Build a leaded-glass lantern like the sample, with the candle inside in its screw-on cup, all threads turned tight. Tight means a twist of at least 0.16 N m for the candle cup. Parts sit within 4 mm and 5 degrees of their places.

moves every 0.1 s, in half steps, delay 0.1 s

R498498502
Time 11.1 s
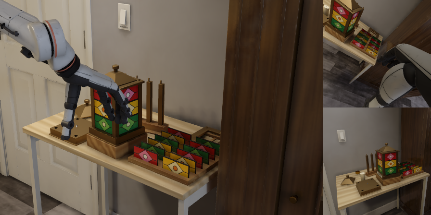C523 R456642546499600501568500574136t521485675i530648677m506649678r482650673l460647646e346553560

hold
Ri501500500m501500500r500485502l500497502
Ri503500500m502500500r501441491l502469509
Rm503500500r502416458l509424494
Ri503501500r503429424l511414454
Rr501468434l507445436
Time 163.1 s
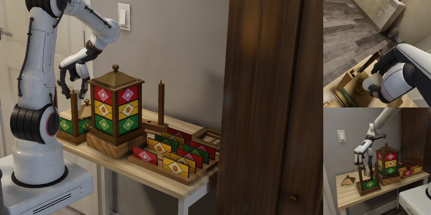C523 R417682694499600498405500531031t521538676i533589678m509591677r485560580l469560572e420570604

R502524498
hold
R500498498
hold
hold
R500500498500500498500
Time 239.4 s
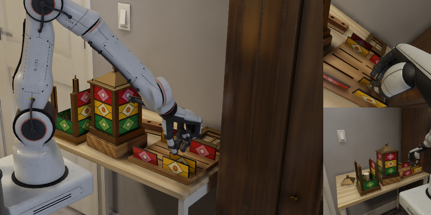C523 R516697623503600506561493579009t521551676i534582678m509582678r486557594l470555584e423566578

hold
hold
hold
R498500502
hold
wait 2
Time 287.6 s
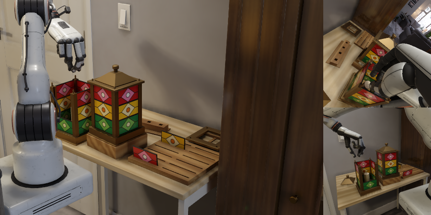C523 R419654710504600493575493435010t521550677i534582678m509582678r486559587l469556580e404583630

R623500515500512500500r500500503l501500502
R625500517500512498500r500500503l500500503
R625500513502512498500
R625502509502514498500r500499502l500500502
R628508500502520498500r500499502l501500501
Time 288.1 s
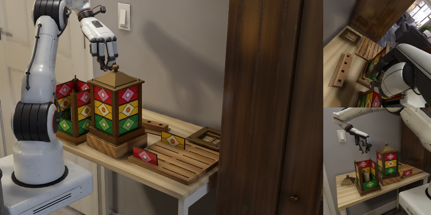C523 R452654715502600493567493426010t521550677i534582678m509582678r486558592l469555584e417590638

R626516489502526498500
R619524473502532496500
R612532459502538496500
R599542442500546498500
R588550427500552498500
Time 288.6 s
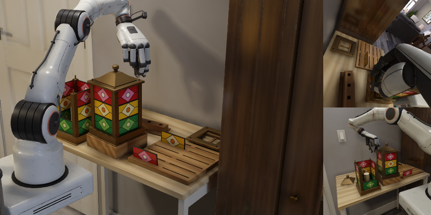C523 R484661709501600493542493410010t521550677i534582678m509582678r486557593l470555584e434600643

R573556414500556498500
R561560406500558498500
R557562405500558500500
R555560405500558500500
R556560403500558500500
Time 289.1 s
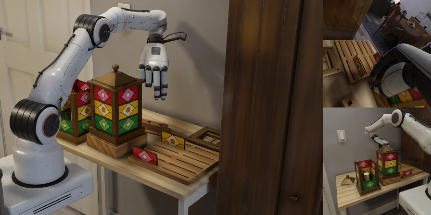C523 R503677686498600493490493401010t521550677i534582678m509582678r486557593l470555584e450601636

R555560405500556500500
R549554415500550500500
R540544428498544500500
R531534444498534500500
R522526461500522498500
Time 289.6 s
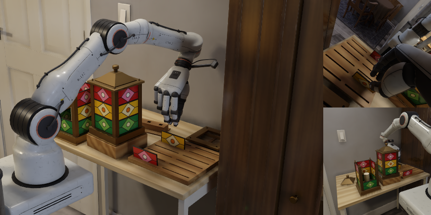C523 R516692664495600494445492417010t521550677i534582678m509582678r486557593l470555584e463604627

R511522479500512498500
R502522492
R500514498
hold
hold
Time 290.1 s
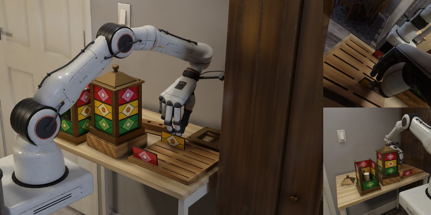C523 R518698660495600494438492422010t521550677i534582678m509582678r486557593l470555584e465605627

hold
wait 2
R498498500
R496498500
hold
hold
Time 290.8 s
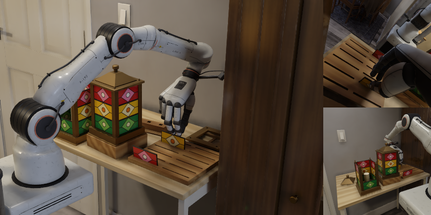C523 R518698660495600494439492421010t521550677i534582678m509582678r486557593l470555584e465605627

hold
R500510498
R500522498502500500500
R500528496
R498524496
R498514498
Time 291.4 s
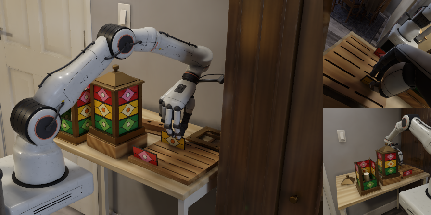C523 R518702660495600495439493421010t521550677i534582678m509582678r486557593l470555584e466606627

hold
hold
hold
Rt500504500i500497500m500497500
Rt500506500i500494500m500495500
Rt500506500m500495500
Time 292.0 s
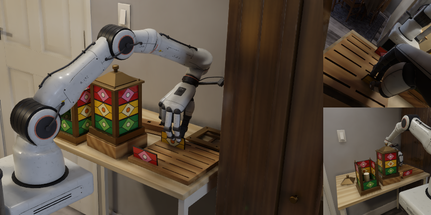C523 R518704660495600495439493421007t521552677i534581678m509580678r486557593l470555584e466606627

Rt500506500i500494500m500495500
Rt500505498i499498499m500498499
Rt501512495i498495497m499496497r500500497l500501497
Rt502518492i497492496m499493495r500500496l501500496
Rt502519493m499492496r500500496l501501496
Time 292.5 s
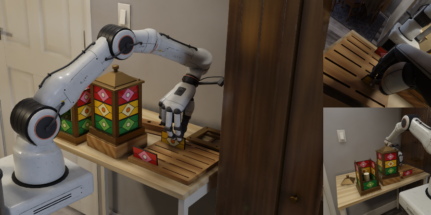C523 R518704660495600495439493421000t521556676i534577678m509577678r486557592l470556583e466606627

R498496498i498491497r500500496l501501496
R498482498r500500496
R496468496r500501496l501501497
R483464487500498500500r500501496l500501497
R466466474500496502500
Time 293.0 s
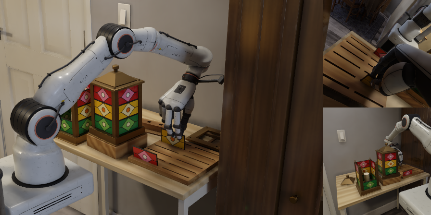C523 R517700660495600495439493421000t521557676i533577678m509577677r486558586l470557577e464603626

R444454459500494502500r500501496l500501497
R425440446500492500500
R410432439500490500500r499501497l500501497
R404428434498490502500
R404426432496492502500r499502498
